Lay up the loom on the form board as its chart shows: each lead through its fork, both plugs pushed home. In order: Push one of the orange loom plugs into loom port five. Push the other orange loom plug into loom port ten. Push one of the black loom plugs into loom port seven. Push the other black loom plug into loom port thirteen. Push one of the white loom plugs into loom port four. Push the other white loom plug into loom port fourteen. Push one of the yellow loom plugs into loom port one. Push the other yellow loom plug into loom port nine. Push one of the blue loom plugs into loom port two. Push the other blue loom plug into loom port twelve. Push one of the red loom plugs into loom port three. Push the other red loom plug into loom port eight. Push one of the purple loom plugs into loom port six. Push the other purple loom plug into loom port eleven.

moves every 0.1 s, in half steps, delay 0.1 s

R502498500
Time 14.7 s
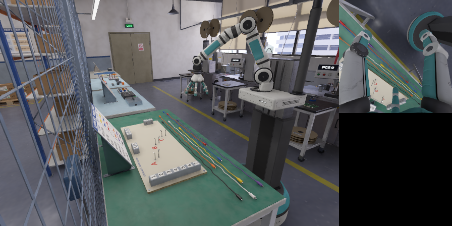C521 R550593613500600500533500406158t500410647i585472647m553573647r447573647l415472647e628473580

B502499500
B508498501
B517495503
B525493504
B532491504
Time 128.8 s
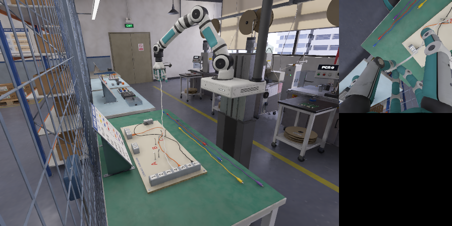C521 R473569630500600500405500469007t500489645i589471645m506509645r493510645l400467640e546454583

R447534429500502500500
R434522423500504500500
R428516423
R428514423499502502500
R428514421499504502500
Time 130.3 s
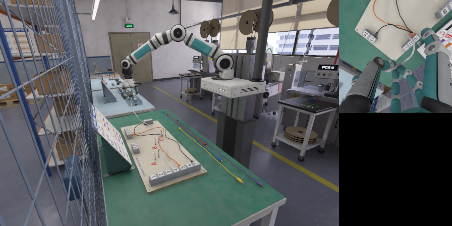C521 R419592570501600500402501479007t500489645i589471645m506509645r493510645l400467640e510484564

R524600489499514502500
R542596505
R555590519499500502500
R565576535499490502500
R573562548500478500500
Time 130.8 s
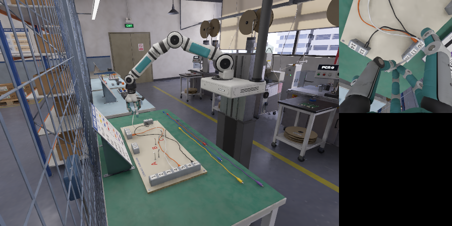C521 R425618567500600500401500487007t500489645i589471645m506509645r493510645l400467640e505492563

R579548556500470500500
R582542561500468500500
R579542562500466500500
R576546559500466500500
R560552548500470500500
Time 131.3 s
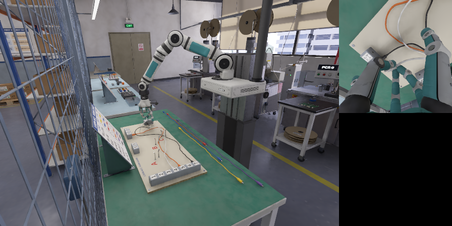C521 R446633582500600499408500461007t500489645i589471645m506509645r493510645l400467640e507490572

R538560533500478500500
R518560516
R507550504
R504532501502502501500
R502512501
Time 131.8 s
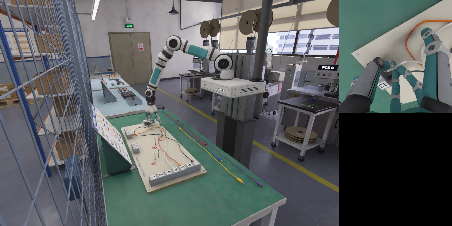C521 R455649590500600499415500447007t500489645i589471645m506509645r493510645l400467640e505498578

R502500501
hold
hold
hold
hold
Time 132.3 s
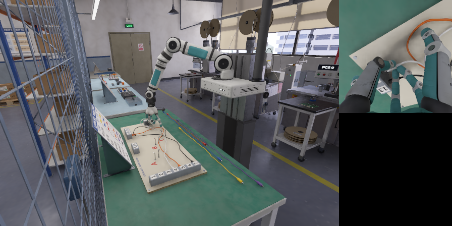C521 R455651590500600500415500448007t500489645i589471645m506509645r493510645l400467640e504499579

R499498504500502500500t500522484i501500500m488483486r513482485
R497498510t500524482m487482485r513481484
R496498513500502500500
R493498517
R487498521
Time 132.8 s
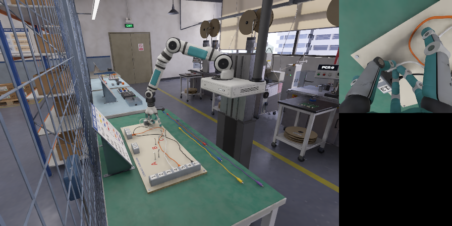C521 R454650592500600500414500449006t500489645i590471645m506509645r493510645l400467640e504500579

R483496526
R485494522
R491494514
R497496503
R503498497
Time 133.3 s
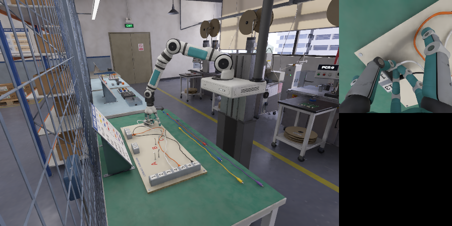C521 R452650595501600499414501449006t500489645i590471645m507509645r495510645l400467640e504502581

R504498495
hold
Rt500519487i498501501m490486489r510484488l501500501
Rt500516489m492488491r509487490
Ri499501500
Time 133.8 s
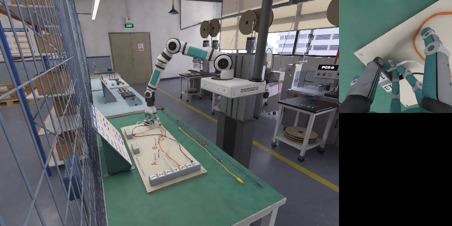C521 R453651594500600500414500449006t500489645i589471645m506509645r494510645l400467640e504501581

Rt500517489
Rt500509495m496494496r505493495
Rt500501500m499500500r501500500
Rt500500499m500501500r500501500
R503498499t500500499
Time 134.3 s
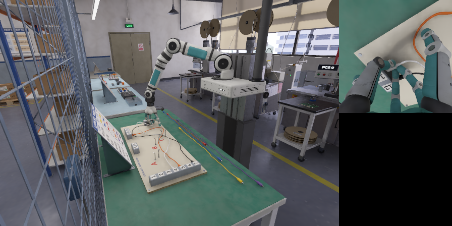C521 R453650594500600500414500449008t500488645i588472645m506509645r493510646l402468642e504501581

Rt500500499m501500499r500500499
Rt500499499m501501499r500501499
Rt500498500m502501500r499501500
Rr499501500
Rt500499500
Rt500501500m500501500
Rt500501500
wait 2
Rt500497500i503499499m502503500r497503500l497499498
Rt500494501i513495493m504505501r495506501l494498496
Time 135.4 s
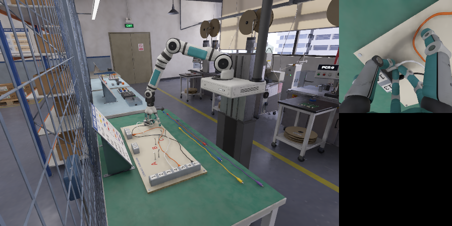C521 R453650594500600500414500449013t500485645i588472645m508512645r492512645l402468642e504501581

Rt500494501i514495492r494507501l489497491
Ri516495490m503504501r493507502l492497494
Rt500498501i514496490r493506502l494498495
Ri510497492
Ri506498495r493504502l495499495
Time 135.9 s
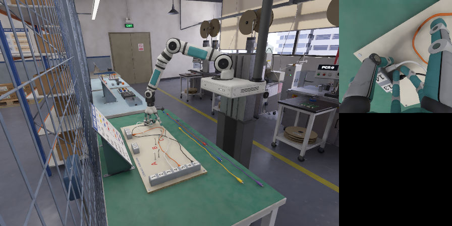C521 R453650594500600500414500449025t500479646i606466635m512517646r490518645l394465636e504501580

Rt500499500i503499497r493504503l494498494
Rr492503503
hold
hold
R499470502t500504500m499498501r498498501
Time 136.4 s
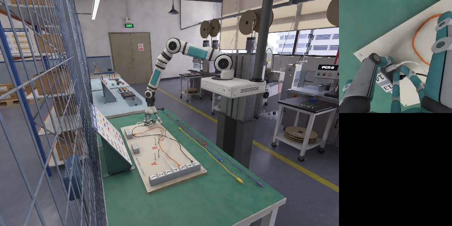C521 R453650594500600500414500449028t500478647i612464629m513518646r488519646l388463629e504501580

R503440499t500503498m499499499r499497499
R520432477500502500500t500512494i497501503m494492495r507490494l502501502
R538442451500504500500t500520487i495502505m489484489r513483488l504501503
R554464429501504498500t500497502i501500500m501501501r500501501l499500500
R564486417501504498500t500492505i502499498r496505504
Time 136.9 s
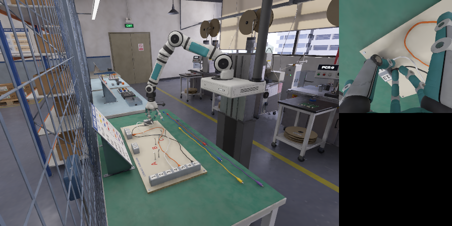C521 R457638589499600500413500450009t500490641i611464631m508511642r492511642l389464630e509488577

R567498412500504500500t500498502i500499499m499501501r501501501l501500501
R567500414500506500500t500496503i501499498m502503503r498503503l501500500
R567500414498506499500t500502500i502499498m499499500r501499500
R567500414498504499500t500507497i501500499m496494497r504494497l499500500
R567500414498504499500t500497501i504499496m501502501r499501501l496499496
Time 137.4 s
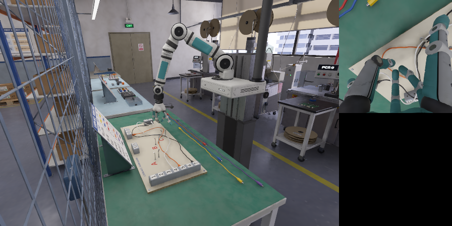C521 R474637565500600500411500454016t500485645i608464633m510513645r490514646l392465633e512479563

R565500413500504500500t500495502m502503502
R567500414500504500500i504499496
R567500414498504499500i506498494l498499498
R567500414498504499500
R567500414498506499500
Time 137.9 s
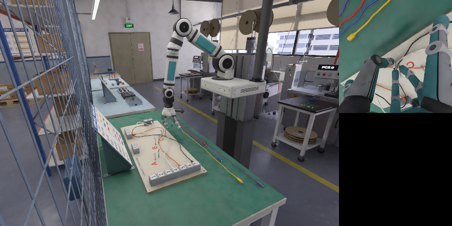C521 R492637541500600501409500458020t500482646i608465633m510514646r489514646l388464630e516476546

R565500413498506499500i504499496
R564500415498504499500
R566500416500504500500i504499496
R565500413500504500500
R565500413498504499500
